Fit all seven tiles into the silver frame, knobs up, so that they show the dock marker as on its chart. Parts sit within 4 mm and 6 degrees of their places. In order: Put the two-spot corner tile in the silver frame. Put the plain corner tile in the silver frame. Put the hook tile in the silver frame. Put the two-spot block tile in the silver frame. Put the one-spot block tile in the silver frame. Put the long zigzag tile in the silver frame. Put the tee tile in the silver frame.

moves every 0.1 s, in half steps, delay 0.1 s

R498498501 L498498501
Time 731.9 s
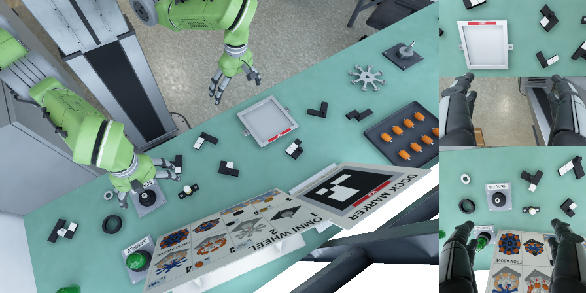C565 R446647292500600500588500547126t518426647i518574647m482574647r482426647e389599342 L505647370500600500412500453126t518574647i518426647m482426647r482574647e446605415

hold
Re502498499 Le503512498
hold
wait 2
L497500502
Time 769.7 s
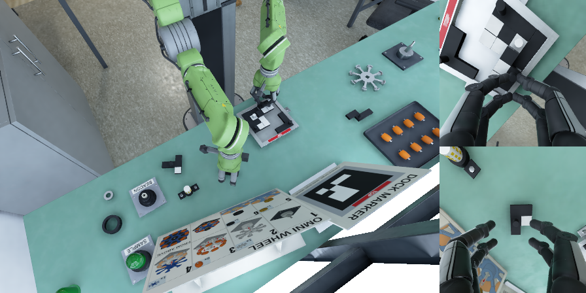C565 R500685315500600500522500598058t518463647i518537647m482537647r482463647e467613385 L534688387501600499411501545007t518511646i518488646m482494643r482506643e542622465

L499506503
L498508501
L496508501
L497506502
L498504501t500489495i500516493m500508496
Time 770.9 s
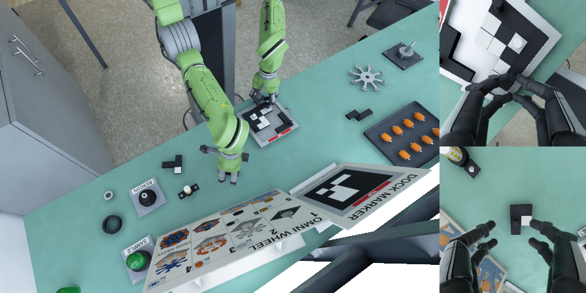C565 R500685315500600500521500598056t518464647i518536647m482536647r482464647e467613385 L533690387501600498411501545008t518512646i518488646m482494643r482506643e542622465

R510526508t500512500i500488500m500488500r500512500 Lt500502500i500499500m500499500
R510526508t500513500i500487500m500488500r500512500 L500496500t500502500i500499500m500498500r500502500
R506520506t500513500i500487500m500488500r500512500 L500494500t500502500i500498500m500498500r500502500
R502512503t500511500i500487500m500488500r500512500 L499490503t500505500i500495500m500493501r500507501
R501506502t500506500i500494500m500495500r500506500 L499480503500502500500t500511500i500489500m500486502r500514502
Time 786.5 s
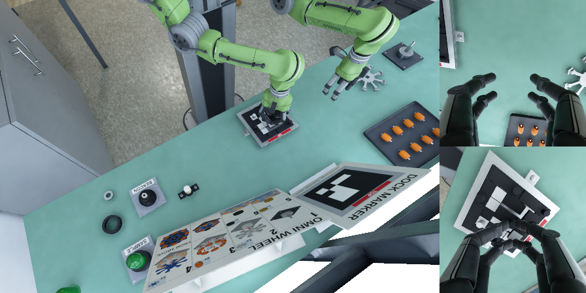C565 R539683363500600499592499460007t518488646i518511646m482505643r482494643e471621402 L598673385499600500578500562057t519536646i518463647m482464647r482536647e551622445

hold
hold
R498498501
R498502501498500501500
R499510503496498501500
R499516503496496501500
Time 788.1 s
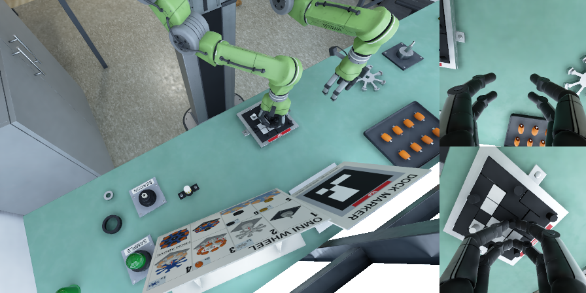C565 R539689363500600497592499462007t518488646i518511646m482505643r482494643e471622402 L598673385499600500578500562057t519536646i518463647m482464647r482536647e551622445

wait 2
R498502501t500508497i500488495m500491496r500509496
Rt500501500i500499500m500499500r500501500
R498500501t500499500i500501500m500501500r500499500
R497498499t500499500i500502500m500501500r500499500
R498494501t500498499m500502499r500498499
R498490501t500497500i500502500m500502500r500498500
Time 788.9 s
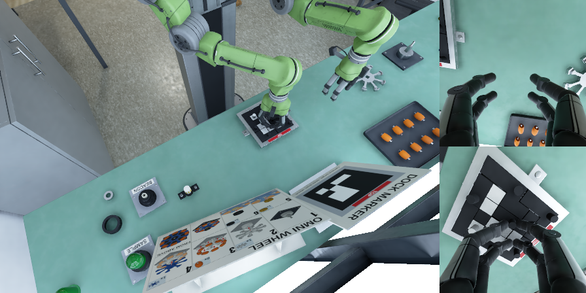C565 R539690363500600497593499462011t518486646i518513646m482507644r482493644e471622402 L598673385499600500578500562057t519536646i518463647m482464647r482536647e551622445

R498480501t500491500i500509500m500512501r500489501
R498468501t500486500i500514500m500519502r500482502
R498442501503500501500t500482500i500518500m500523502r500477502
R496418501t500485500i500517500m500520501r500480501
R493404500503500501500m500513501r500486501
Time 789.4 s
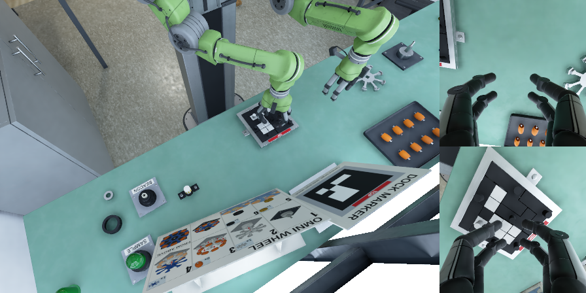C565 R539685363500600497593499462032t518475646i518523646m482520645r482481645e471621402 L598673385499600500578500562057t519536646i518463647m482464647r482536647e551622445

R493408500503502501500e506470494 Le502502499
R491432501m500503500
R491460501503500501500m500502500
R492482503
hold
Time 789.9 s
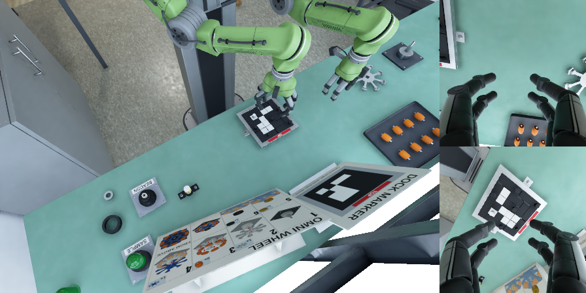C565 R537664363500600499592499462058t518463646i518537646m482536646r482463647e471615401 L598673385499600500578500562057t519536646i518463647m482464647r482536647e551623445

R498498501501500502500
hold
hold
hold
hold
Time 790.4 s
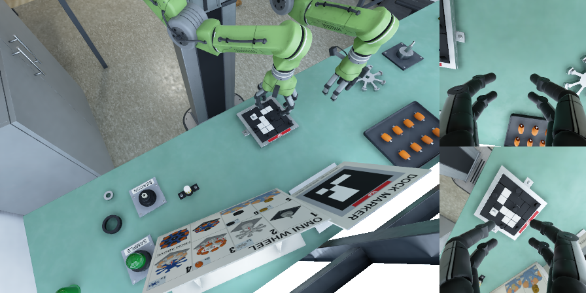C565 R537663363500600500592500462058t518463646i518537646m482537646r482463647e471615401 L598673385499600500578500562057t519536646i518463647m482464647r482536647e551623445

hold
hold
hold
hold
hold
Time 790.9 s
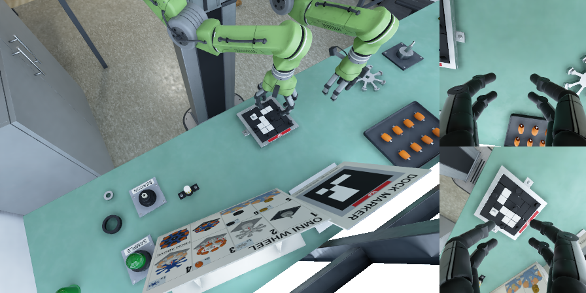C565 R537663363500600500592500462058t518463646i518537646m482537646r482463647e471615401 L598673385499600500578500562057t519536646i518463647m482464647r482536647e551623445

hold
hold
hold
hold
hold
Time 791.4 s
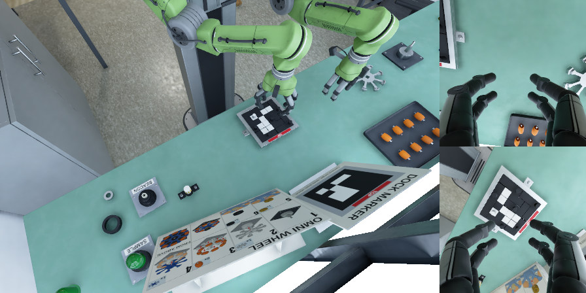C565 R537663363500600500592500462058t518463646i518537646m482537646r482463647e471615401 L598673385499600500578500562057t519536646i518463647m482464647r482536647e551623445

done
